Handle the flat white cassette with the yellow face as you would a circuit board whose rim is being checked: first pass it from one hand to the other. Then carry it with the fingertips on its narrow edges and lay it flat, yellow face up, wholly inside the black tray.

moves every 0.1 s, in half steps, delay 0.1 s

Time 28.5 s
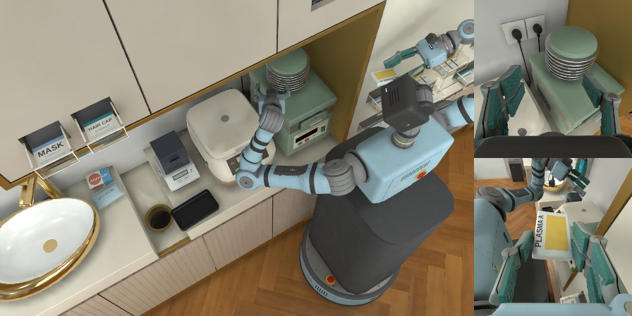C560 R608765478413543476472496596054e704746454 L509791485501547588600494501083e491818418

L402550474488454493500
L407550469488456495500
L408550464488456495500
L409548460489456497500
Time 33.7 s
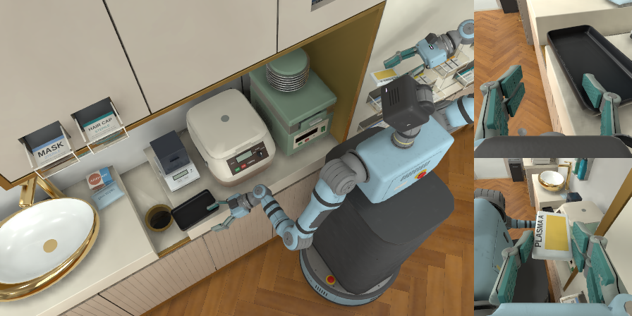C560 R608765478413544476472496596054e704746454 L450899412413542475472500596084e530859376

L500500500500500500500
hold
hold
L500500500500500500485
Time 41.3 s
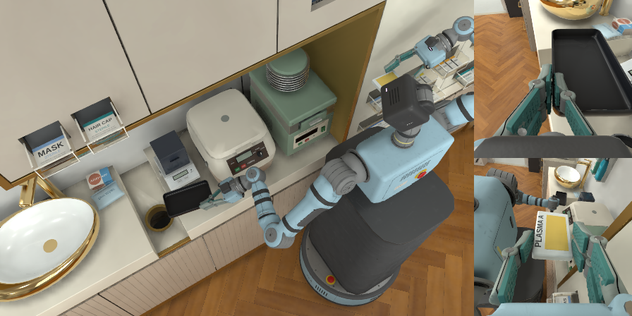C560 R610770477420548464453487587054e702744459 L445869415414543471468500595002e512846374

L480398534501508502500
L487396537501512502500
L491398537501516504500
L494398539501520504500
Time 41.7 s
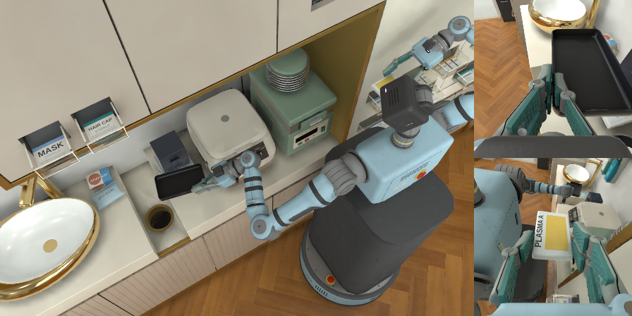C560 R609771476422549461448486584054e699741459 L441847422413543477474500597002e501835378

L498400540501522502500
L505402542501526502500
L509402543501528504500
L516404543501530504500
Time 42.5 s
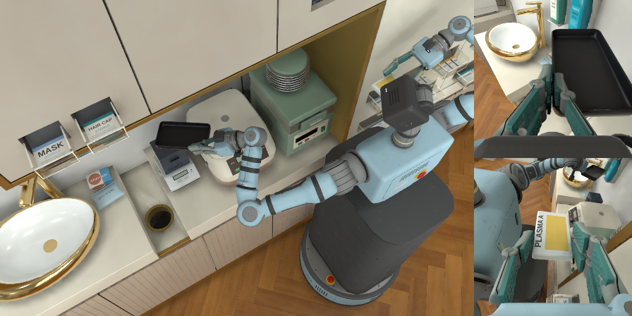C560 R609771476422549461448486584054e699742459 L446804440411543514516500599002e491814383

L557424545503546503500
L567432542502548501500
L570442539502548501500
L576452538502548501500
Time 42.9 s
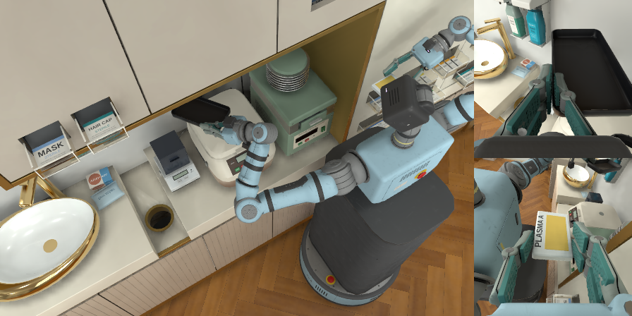C560 R609771476422549461448486584054e699741459 L459788449421542544548500588002e489806384

L584458536502548499500
L587464533502548499500
L587470531502548501500
L593478529502550499500
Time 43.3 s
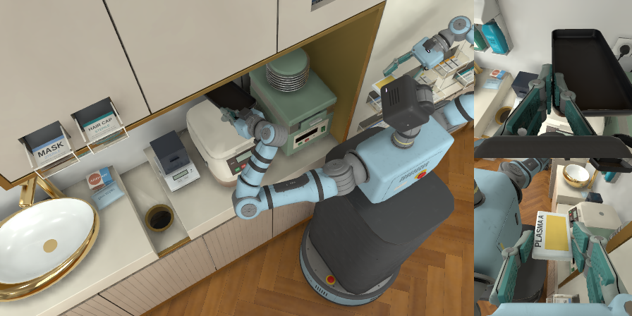C560 R609771476422549461448486584054e699741459 L476779455440542569575500566002e488801386

L594482527501550498500
L593486525502550499500
L593492525502550499500
L595496522501550498500
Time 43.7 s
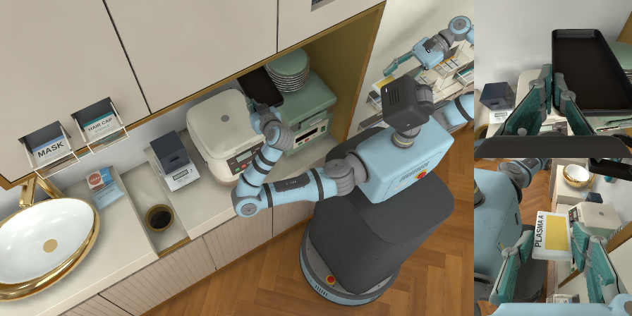C560 R609771476422549461448486584054e699741459 L496775460467541585593500536002e488799386

L591500522501548498500
L588504520501550498500
L583508517501550498500
L583514515501550498500
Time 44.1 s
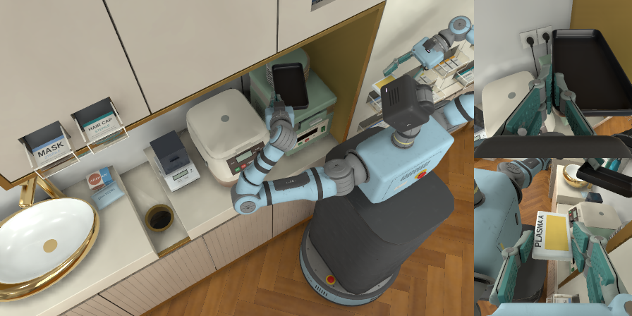C560 R609771476422549461448486584054e699742459 L516776464500541591600500500002e487799388

L580520514501548498500
L575526511501548496500
L570530508501548496500
L567532503501548498500
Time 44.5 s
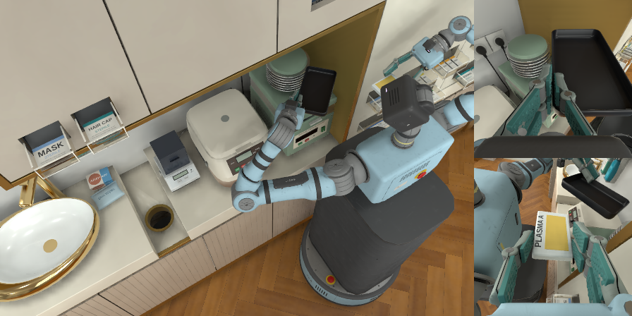C560 R609771476422549461448486584054e699742459 L533781467532541585594500465002e487804392

L566536499499548498500
L567536497499546498500
L569532494499546498500
L569518496499542498500
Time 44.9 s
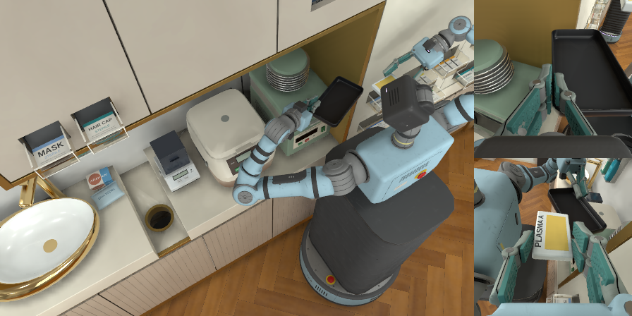C560 R609771476422549461448486585054e699742459 L548788467561540569575499434002e488815404

L571504502499536498500
L569486509500526500500
L566474516500518500500
L563468519
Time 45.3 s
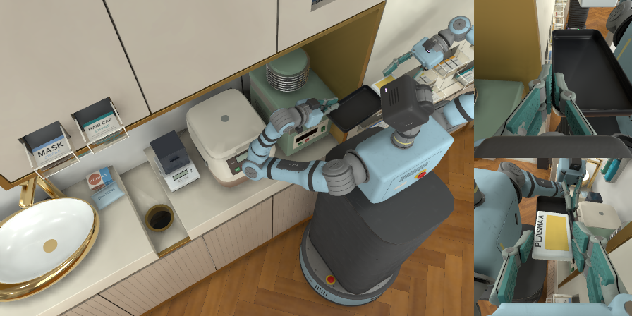C560 R609771476422550461448486584054e699741459 L563790467578540549554499416002e498823434

L559466521
L548470518499498498500
L537478515
L521488509
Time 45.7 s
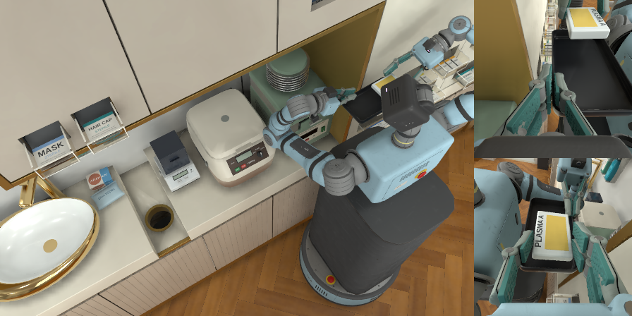C560 R609771476422549461448486584054e699741459 L576784472579540546551498414002e517817459

L505496503501498498500
hold
L496498499
hold
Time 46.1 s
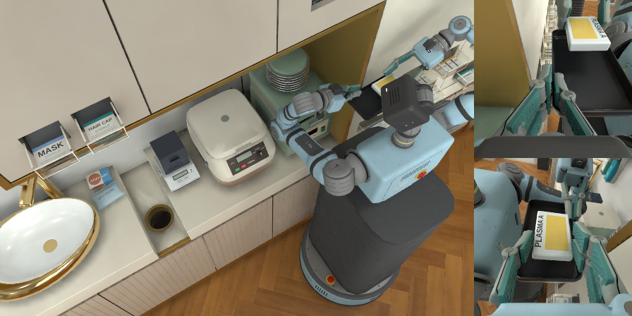C560 R609771476422549461448486584054e699742459 L579782473579539547552498414002e522816463

hold
R502512499
R502524499
R501526502
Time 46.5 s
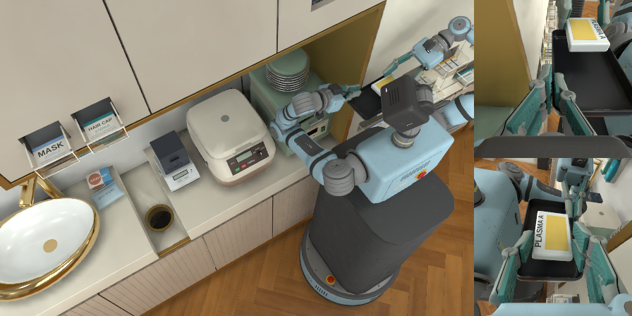C560 R609772476422549460448486584054e700742460 L579782473579539547552498414002e522816463

R501522502
R502520499
R499518498
R499516498
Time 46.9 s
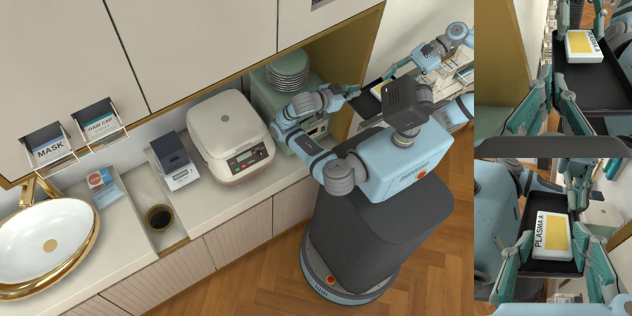C560 R610777476422549460448486584054e703746464 L579782473579539547552498414002e522816463

R502512499
hold
R500502500
hold
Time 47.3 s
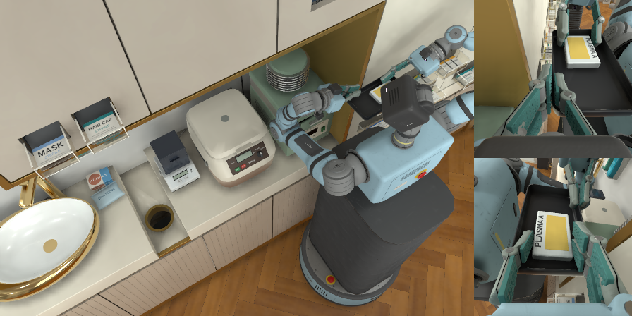C560 R610780476422549461448486584054e705747466 L579782473579539547552498414002e522816463

hold
hold
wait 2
R500502500500500500510
R500502500500500500509
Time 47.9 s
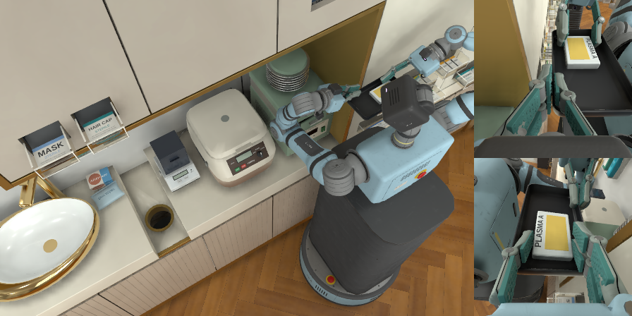C560 R610780476422549461448486584054e704747466 L579782473579540547552498414002e522816463

hold
hold
hold
R502492499
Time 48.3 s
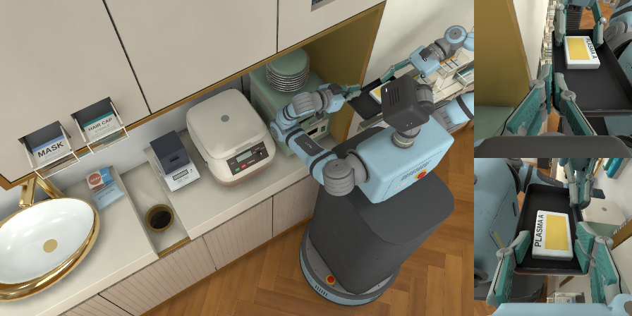C560 R610780476422549461448486584064e705747466 L579782473579539547552498414002e522816463

R502482499
R502476499
R504472501
R515462509500500500500
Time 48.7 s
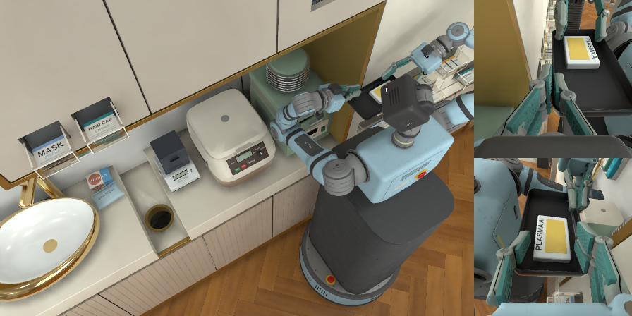C560 R610776476422550461448486585064e703746463 L579782473579539547552498414002e522816463

R527454516500500500516
R532456518
R529464517
R517480510
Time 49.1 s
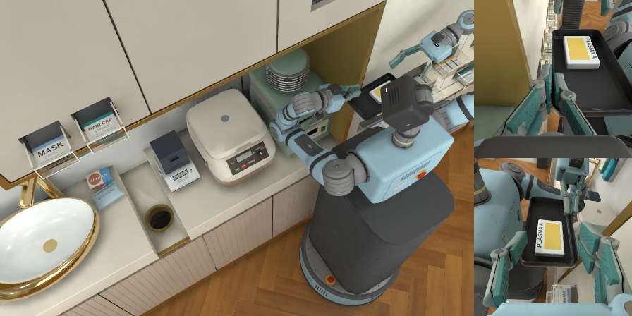C560 R616767479422550461449486585079e705747462 L579782473579539547552498414002e522816463

hold
hold
hold
hold
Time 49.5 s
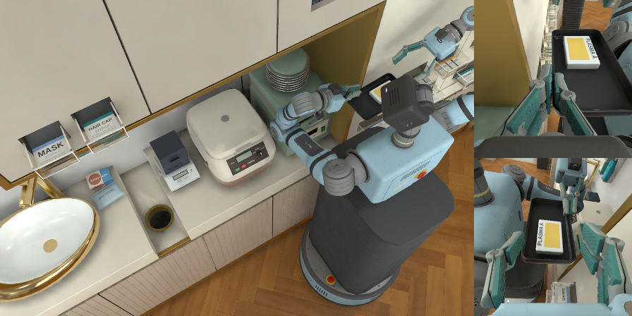C560 R617765480422550461449486585080e705748463 L579782473579539547552498414002e522816463

hold
L485500490
L465502476
L445504465500498500500
L432504460500494500500
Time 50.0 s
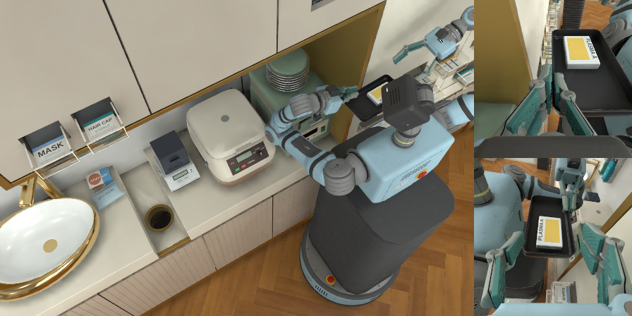C560 R618765481422549461449486585080e705748463 L575782471579540547552499415002e514816457

L424502464500486500500
L420500472499476502500
L426496487499468502500
L432492501499462502500
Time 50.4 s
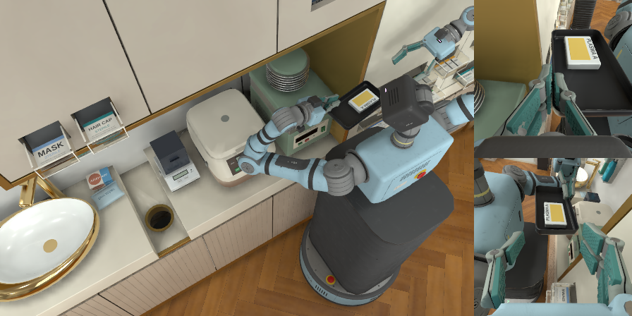C560 R617765480422549461448486585080e705748463 L559783463572541556562499421002e491813426

L434488509499460502500
L435486513500458500500
L435486513500460500500
L432486510500460500500
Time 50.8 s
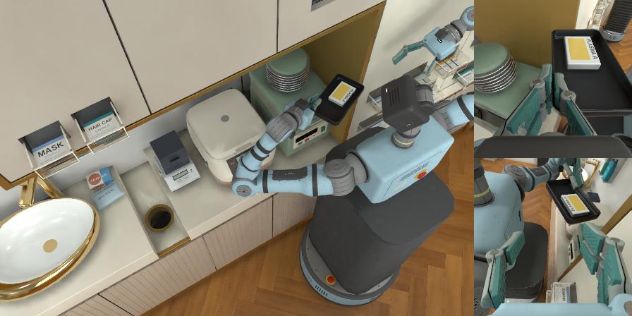C560 R617765480422549461448486585080e705748463 L544780464552542574582500443002e487807404

L430484508500458500500
L429484506500458500500
L426486503500458500500
L426488501500458500500
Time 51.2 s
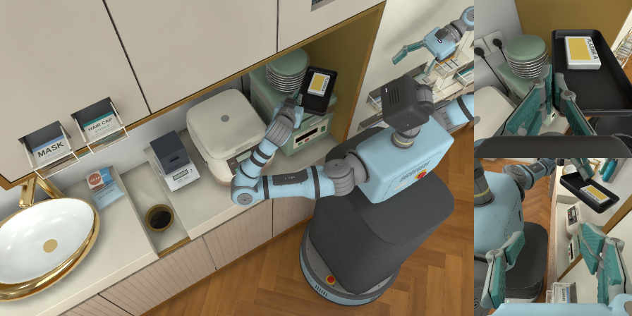C560 R617765480422549461448486585080e705748463 L529777466528542586595500470002e486803396

L425490497502458499500
L424492493502458499500
L423494489500458500500
L423496489500458500500
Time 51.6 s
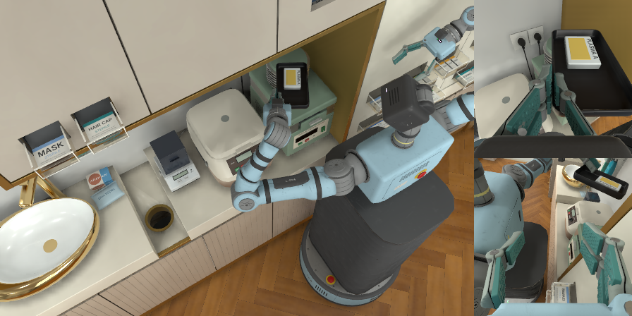C560 R617765480422549461448486585080e705748463 L513775466500542591600499500002e487801391

L420500488501456502500
L421502484501458502500
L422504479500458500500
L424508477500458500500
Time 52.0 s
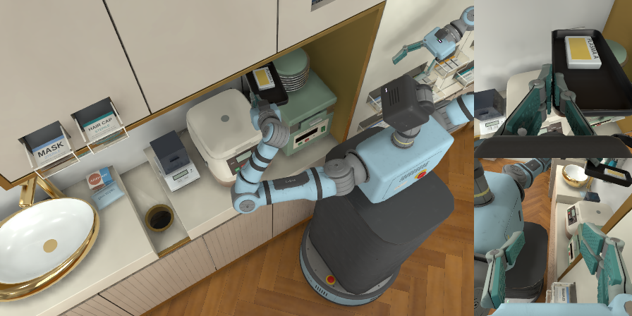C560 R617765480422550461449486585080e705748463 L495775464473542586595500530002e487800389

L424512477500458500500
L425516476500458500500
L427520474500458500500
L428522471500458500500
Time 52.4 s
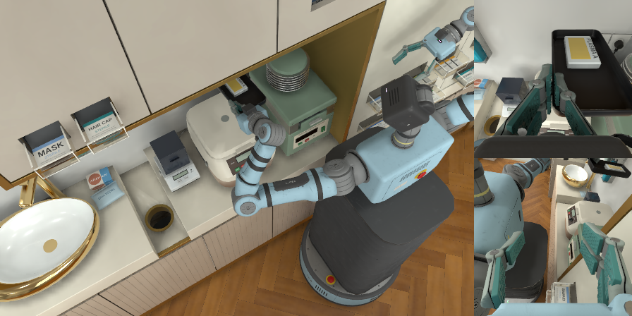C560 R617765480422550461449486585080e705748463 L478778459448543574582500557002e488802388

L432526468501458502500
L435532467501458502500
L437538465500458500500
L443544465499460498500
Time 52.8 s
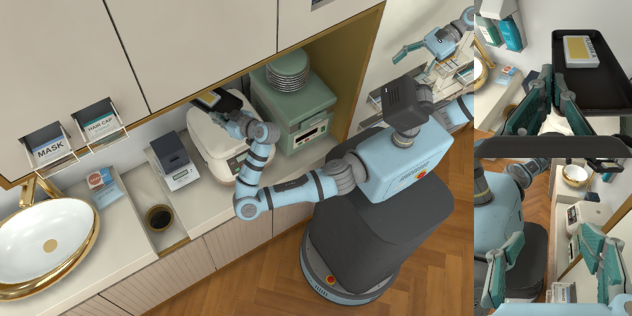C560 R617765480422550461449486585080e705748463 L463784453427542554560500580002e489804385

L447550464500460500500
L451558463500458500500
L456564460500460500500
L460574457499460498500
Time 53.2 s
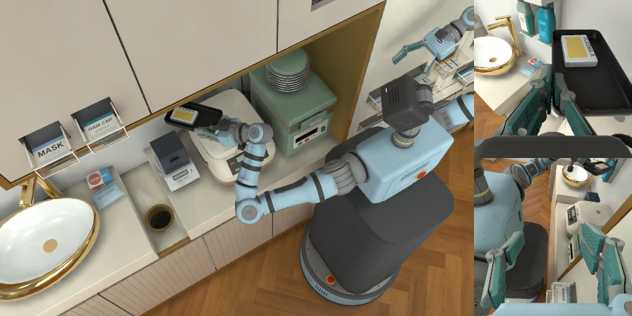C560 R617765480422550461449486585080e705748463 L450795446414542530533500594002e490809384

L468582457499462498500
L474590455499462498500
L482592455499464498500
L488596456499468498500
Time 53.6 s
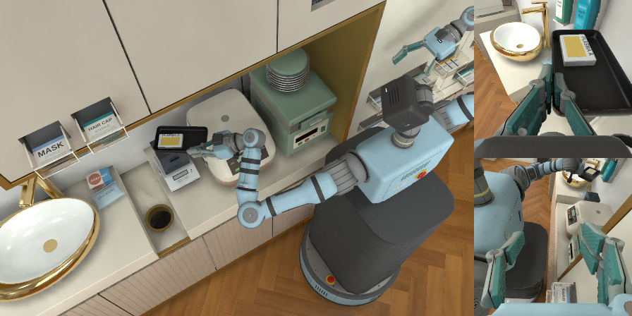C560 R617765480422550461449486585080e705748463 L442812436409542504504500600002e492817381

L495598456499472498500
L501596456499474498500
L506596459499478498500
L509594464500482500500
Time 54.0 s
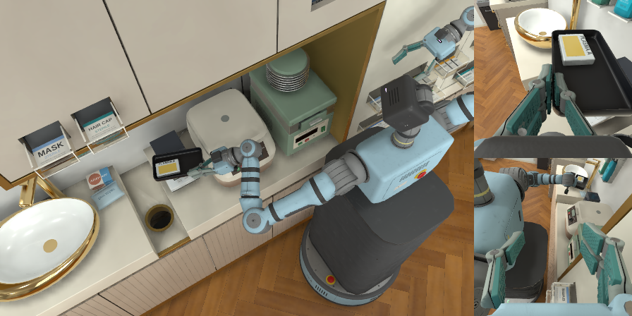C560 R617765480422550461448486585080e705748463 L440834427411542484482500598002e497828379

L512592466502484499500
L515590469501488498500
L518590473499490498500
L518584475499492498500
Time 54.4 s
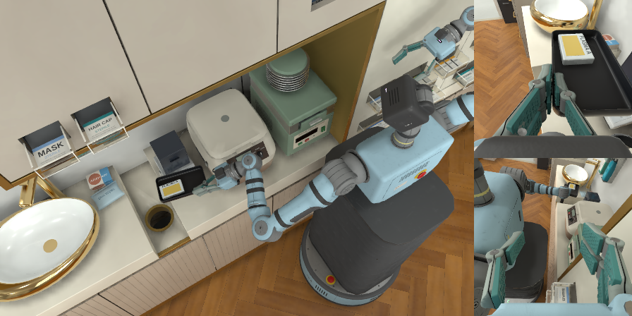C560 R617765480422550461448486585080e705748463 L442854419413542474471500596002e505839377

L519582478
L521578484
L523576486
L524572489502502499500
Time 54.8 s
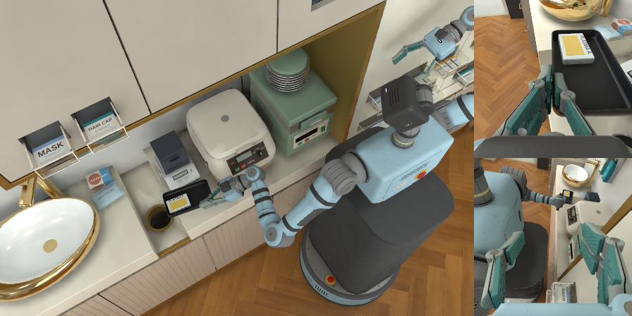C560 R617765480422550461448486585080e705748463 L446873415414542470468501595002e515849375

L527572493502504499500
L526566495502504499500
L518558497500504500500
L511550501
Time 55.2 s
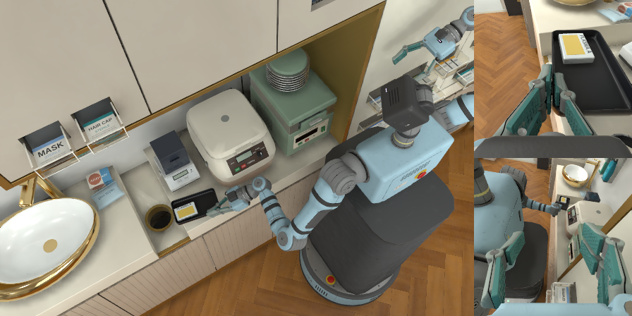C560 R617765480422550461448486585080e705748463 L451888413414542472469500595002e526856375

L504540501
L502532501
L502522501
L502512499
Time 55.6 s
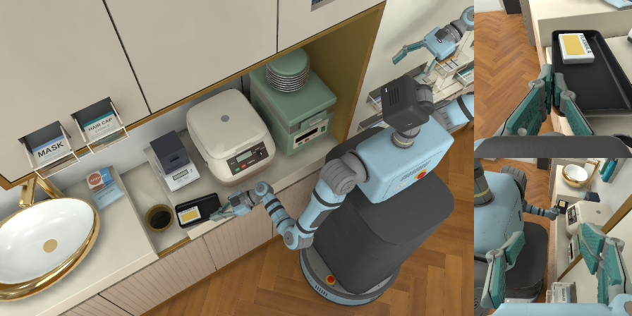C560 R617765480422550461449486585080e705748463 L452898413413542473470501595002e531860377

hold
L500502500
hold
hold
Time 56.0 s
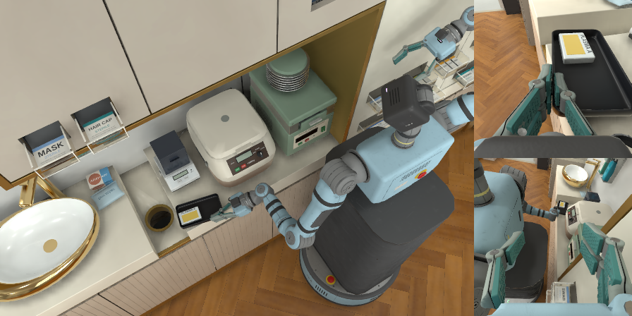C560 R617765480422549461448486585080e705748463 L452899412413541473470500595002e532861378

L498502501501500498512
hold
hold
hold
L502492501
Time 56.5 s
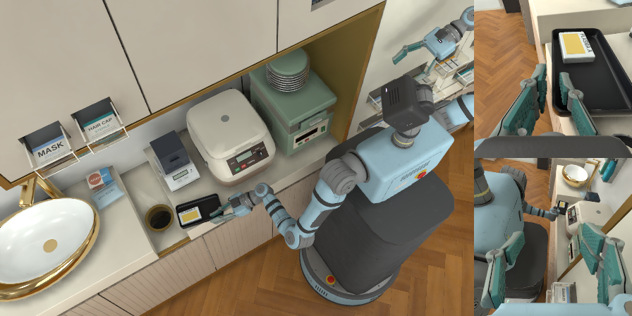C560 R617765480422550461448486585080e705748463 L452900413413542473470500595018e531861378

L504482501
L504472501
L507464502
L513452494498500501540
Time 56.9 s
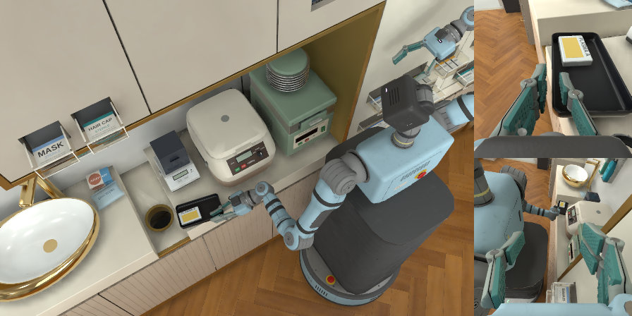C560 R617765480422550461448486585080e705748463 L453896413413543473471500596018e530860376

L526436481498500501540
L530432473501498502540
L527442476501498502533
L516460483498498501500
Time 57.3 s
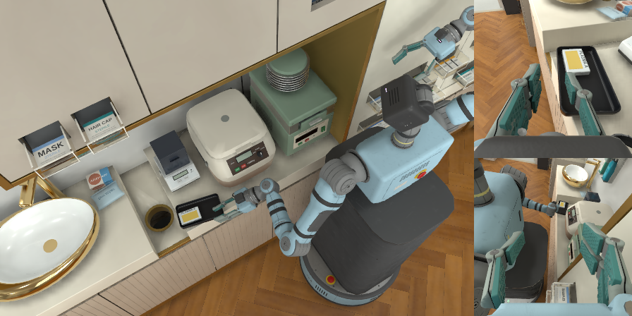C560 R617765480422550461448486584080e705748463 L458883410413543474471500596045e526853368

L506482492
hold
hold
hold
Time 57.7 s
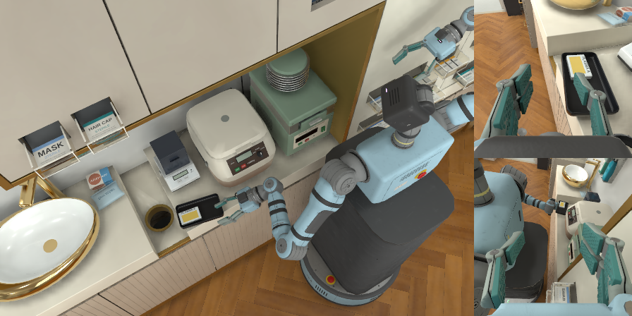C560 R617765480422550461448486585080e705748463 L460878408413543474471500596060e523849364

hold
hold
hold
hold
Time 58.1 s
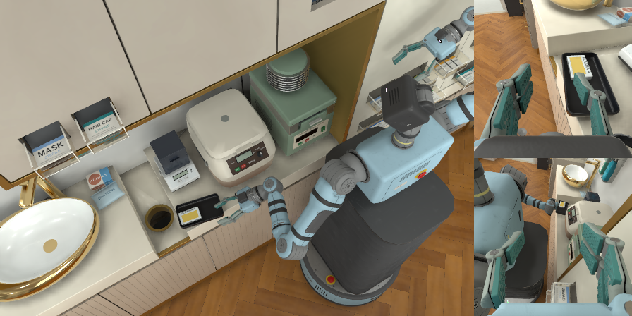C560 R617765480422550461448486585080e705748463 L460878408413542473470500596060e523849365

hold
hold
hold
hold
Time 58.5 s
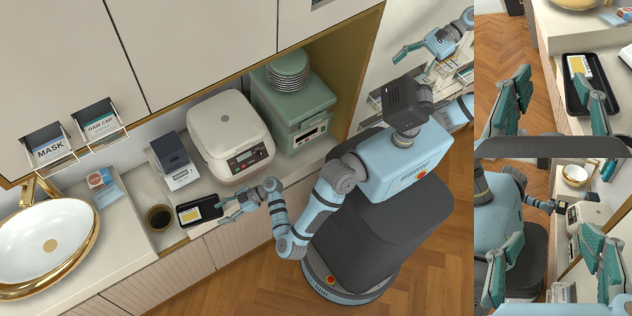C560 R617765480422550461448486585080e705748463 L460878408413542473470500596060e523849365

done
